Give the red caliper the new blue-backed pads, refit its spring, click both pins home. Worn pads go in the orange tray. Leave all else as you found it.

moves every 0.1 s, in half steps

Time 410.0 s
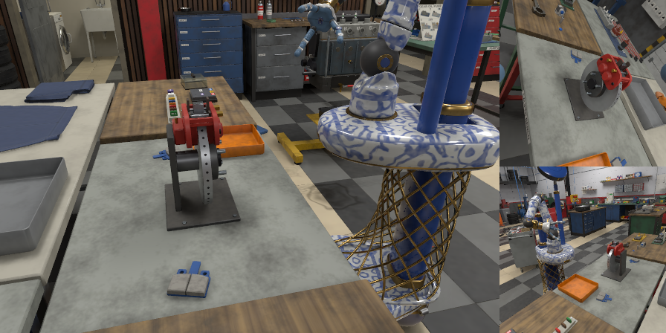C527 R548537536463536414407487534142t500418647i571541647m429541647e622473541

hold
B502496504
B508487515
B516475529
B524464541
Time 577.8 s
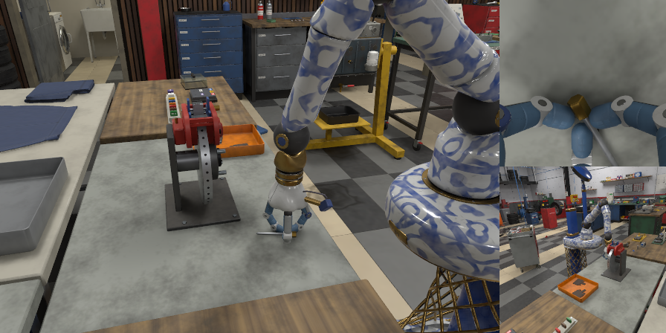C527 R523635423500600500412500453010t500484632i514507632m493503632e551496408

Rt500506497i492496495m507497494
R500500500t500508496i489495493m510495492
R499486502
R499472504t500506497i490494493
R495458514500496500500i490494494m508497495
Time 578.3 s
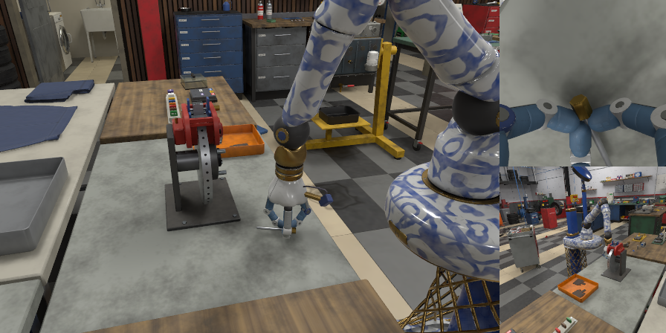C527 R523632423500600500412500453004t500488630i511507631m496500630e553494408

R489444526500494500500m509497495
R482428543500488500500t500504498m508498496
R477414557500484500500t500502500i494496497m504500498
R474406565502484501500t500501500i496497498m503501499
R473404566503482500500
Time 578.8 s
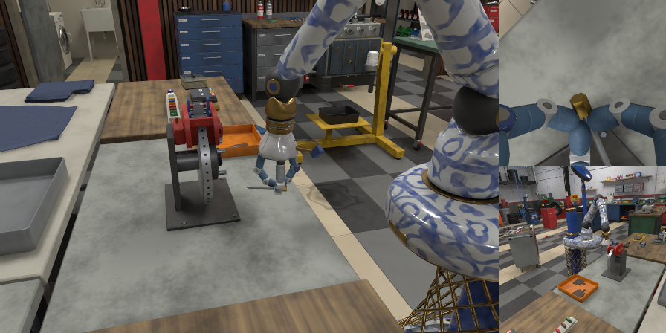C527 R516608438499600500419499442004t500488632i511507632m496500631e564485412

R473408562501482498500
R475414560500484500500
R476416559502486501500
R475418556503486500500e510494514
R474420555500484500500e502498514
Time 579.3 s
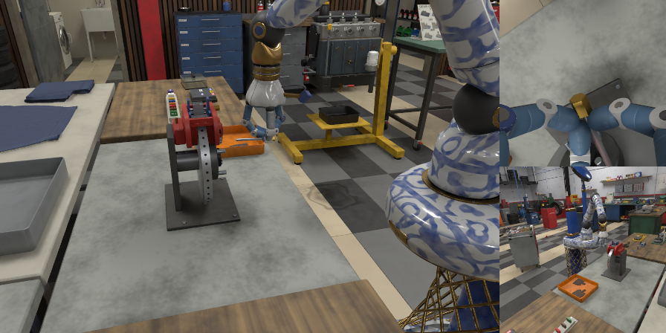C527 R509584454499600500429499430004t500488632i511507632m495500631e571480418

R473426549500486500500
R467444536500490500500
R463462521500492500500
R464480506
R472494498
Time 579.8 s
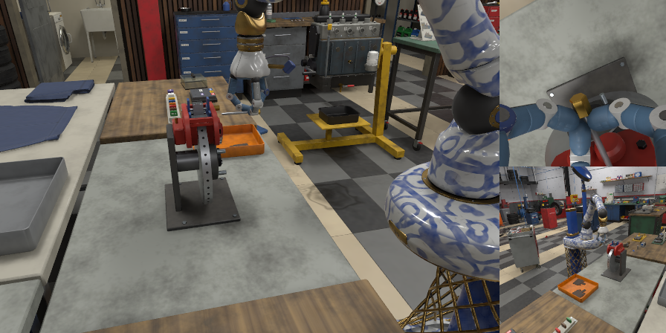C527 R500573460499600499434499425004t500488632i511507632m495500631e567482421

R483500496
hold
hold
hold
R501498498500496500500
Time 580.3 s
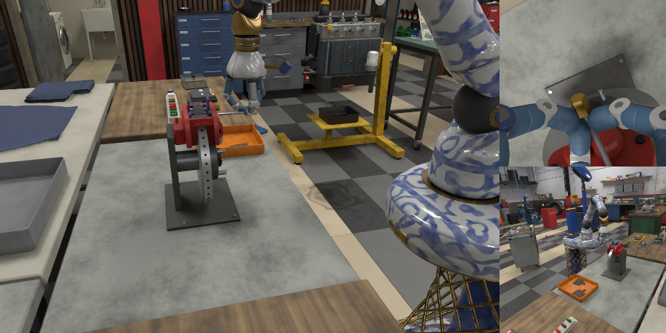C527 R499573460499600499435499424004t500488632i511507632m495500631e566483421

R501498498500494500500
R501498498500494500500
R498498499501494498500
hold
R500500500
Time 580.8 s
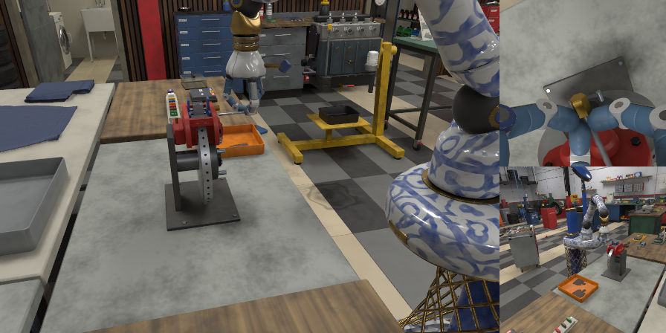C527 R499573460500600500438500421004t500488632i511507632m495500631e566483421

hold
hold
hold
R496500499
R492500497
R488500496
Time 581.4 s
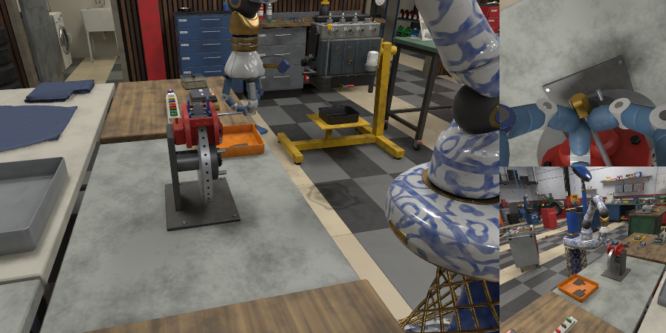C527 R498573459500600500438500421004t500488632i511507632m495500631e565484421

R488498496
R490500498
R490500498
R490500498
R490500498
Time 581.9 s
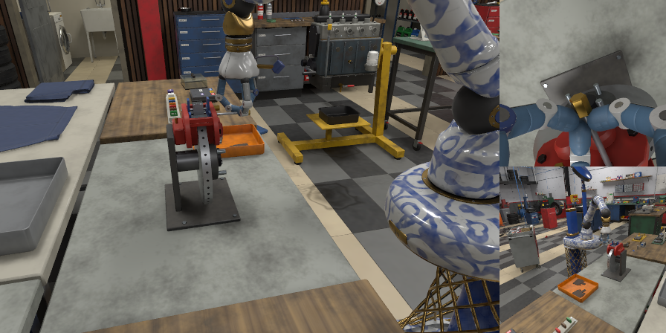C527 R494573459500600500438500421004t500488632i511507632m495500631e563485421

R490498498
R490498498
R490500498
R490500498i496498498
R490500498
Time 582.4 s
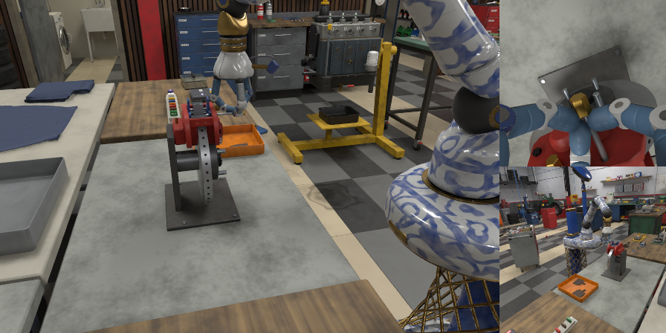C527 R492573458500600500438500421004t500488632i511507632m495500631e561487421

R490500498m503500498
R491500499i496497497
R491498499t500502499i495496497m504500497
R500500500
Rm504500498
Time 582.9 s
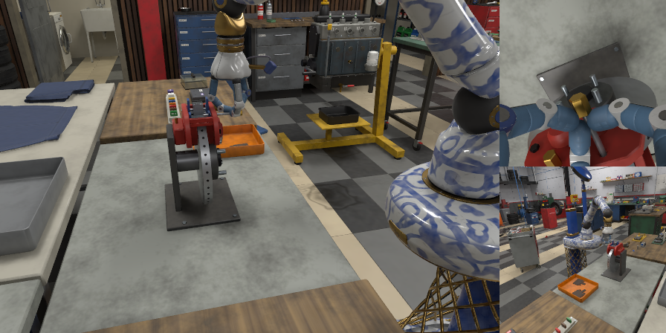C527 R490573458500600500438500421004t500488632i511507632m495500631e560488421

hold
hold
Ri495497497
hold
Ri496497498
R502500501498500506500t500501500i498499499m502500499
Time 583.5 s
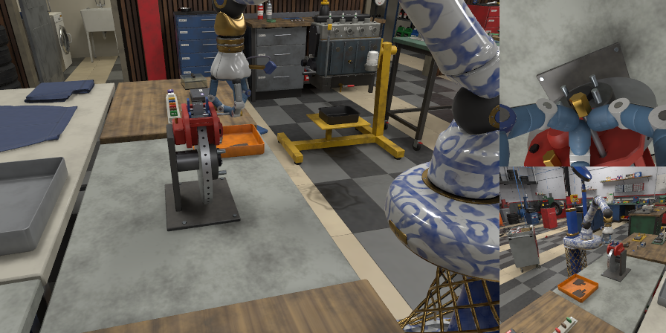C527 R490573458499600500438499421004t500488632i511507633m495500632e560488421

R503500500494500515500t500499500i501500500m499500500
R503498500495500521500m499501500
R503498500495500521500t500498500i502501500m498501500
R502500501496500517500t500498500i502501500m498501500
Rt500496500i504502500m496502500
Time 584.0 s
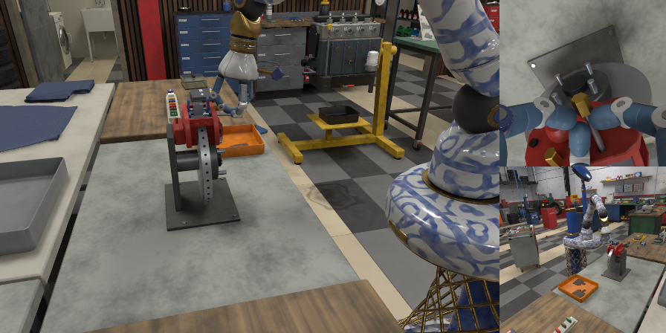C527 R490573458483598495439486422009t500485632i513508633m493501632e567482423

Rt500497500i503501500m492506500
Rt500499500m492507501
Ri500500499
Ri499500500
hold
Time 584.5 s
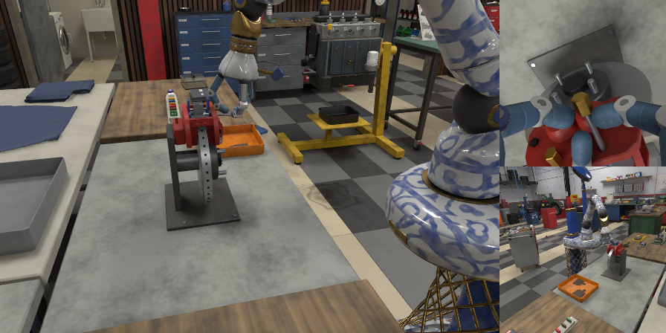C527 R490573458483598495439486422018t500483632i515509632m485508633e568482423

R503492500497500508500m500501500
R506482499496500519500t500501500i499499500m502500500
R513478502488510531500t500505500i496497500m505498500
R522480503476522537500i496497500
R527486504469532537500t500504500i496497500m505497500
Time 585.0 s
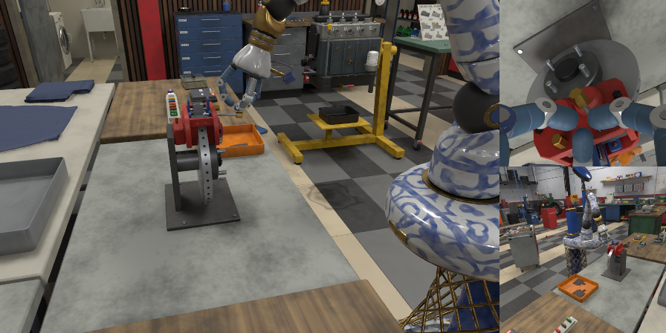C527 R492569458462592488438465430011t500487632i512507633m488507633e579476425

R528492502465538536500t500504501i495498500m505497500
R524500500461540534500t500504501i495498500m505497500
R522504501457538533500t500504500i495498500m505497500
R517510500454534534500t500505500i495497500
R512514501451532534500t500505497i494496496m506497496
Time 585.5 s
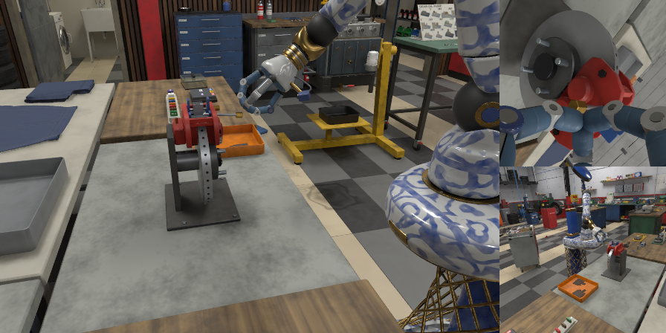C527 R498569457426564478439423480000t500492634i507504634m493504634e589473430

R506518499450528533500t500505496i493496494m507496494
R503522500449524535500t500504497i495497496m506497496
R499522502454522534500
R497520500460518528500
R495514497472512519500
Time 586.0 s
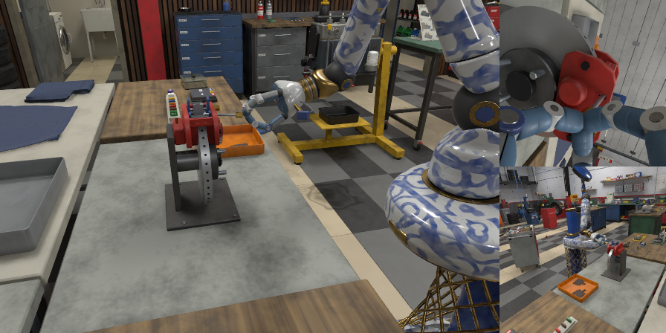C527 R498574457407530477464410527000t500493633i507504634m493503634e577481441

R491506499485506511500
R492502497t500503498m505498497
R497500498499500502500
R497500498
hold
Ri496498497
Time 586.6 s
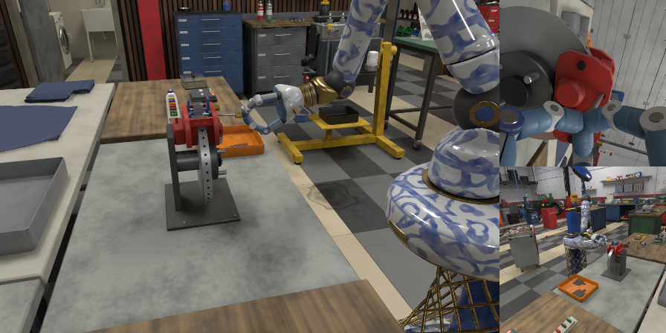C527 R497574457406525477468410531000t500493633i506504633m494504634e574483444

R494500498
R490498498
R485498497t500502498m504498497
R482498495
R477500494m504498497
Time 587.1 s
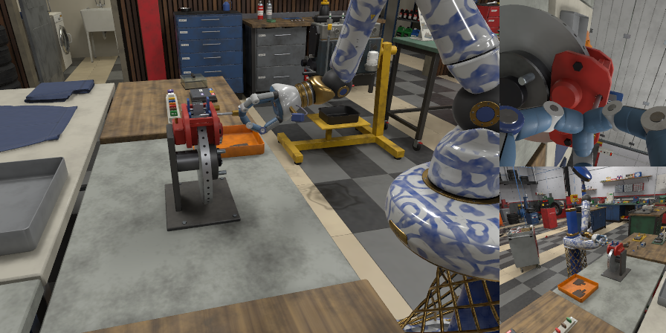C527 R495573457406525477468410531000t500493632i506504633m494504633e574483443

R479498492
R476496493i497498498
R471498492m504499498
R471498492
R471500492
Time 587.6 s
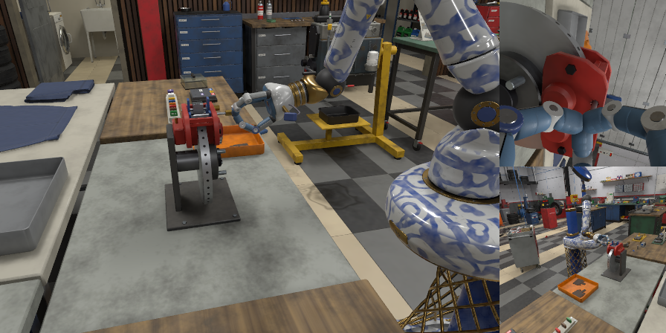C527 R490573456406525477469410531000t500493632i506503632m494503632e573483442

R471500492t500502500m504500498
R472500490
R472500490t500501500
R473500493
R476500493
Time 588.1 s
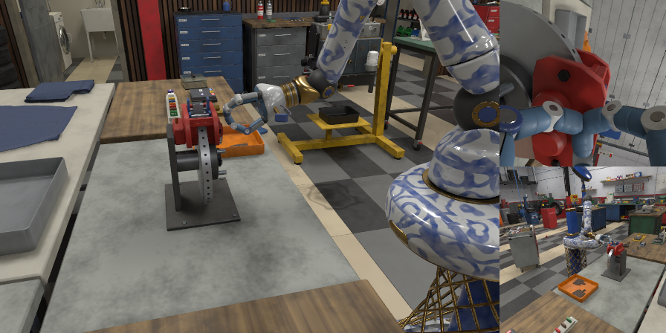C527 R485573455406525477468410531000t500492631i506503632m494503632e571484441

R479500492i498498499
R482500495t500501500m503500499
Rm503500499
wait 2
R497500498t500501500m503501499
R512500501501500498500t500498501i501501500m500503500
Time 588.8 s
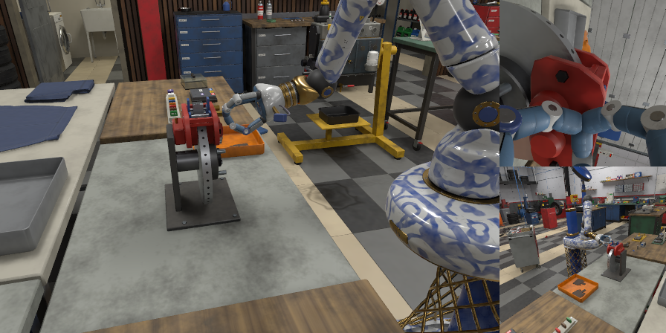C527 R485573455406525477469410531000t500492631i506503631m494503632e571484441

R533494506501500496500t500491502i508505501m492507501
R551484511502500490500t500483502i515509501m485510501
R550470513505500479500t500479502i518511501m481511501
R542454510509498467500t500481502i519511504m481510503
R537444506509498460500t500485506i517510509m483509509
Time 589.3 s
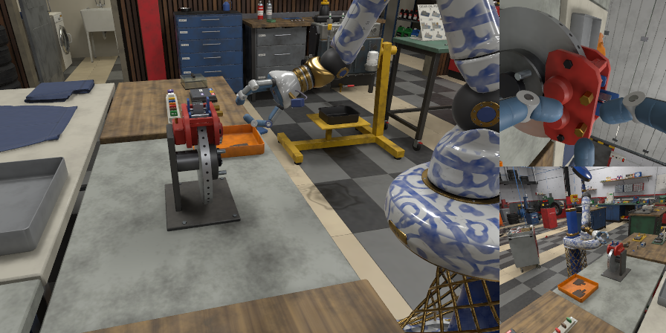C527 R495568457410537478458414529035t500473634i521512633m479514633e585476435

R531440507510500458500t500487511i514508512m486507512
R524444507510500461500
R520452509510502465500
R514466508508502474500
R508478506506500485500t500501499i499500500m501499500
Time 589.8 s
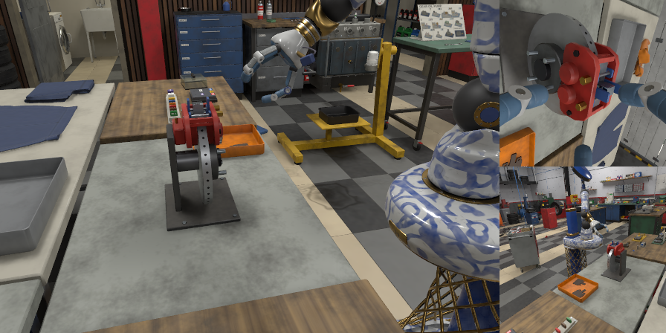C527 R503554459429568483430432522071t500457646i538522645m462522645e603470424

R503490502t500499500i499500500
R500498500500500497500
R500500500t500499501
hold
hold
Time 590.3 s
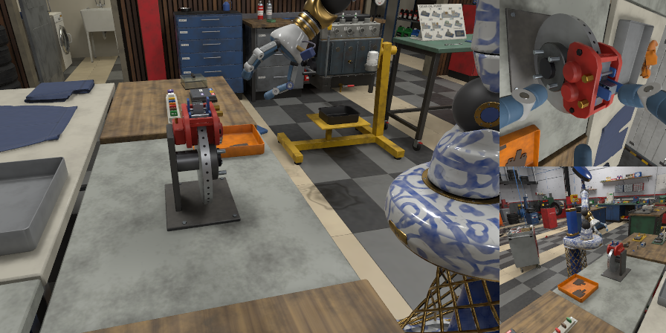C527 R504553459431571483427434521070t500457646i537522645m463522645e603470424

hold
hold
hold
hold
hold
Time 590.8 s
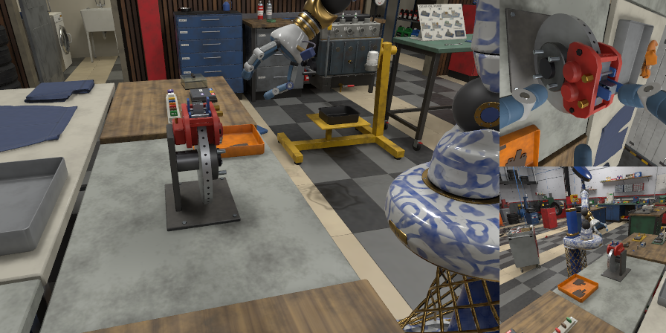C527 R504553459431571483428434521070t500457646i537522645m463522645e603470424

done
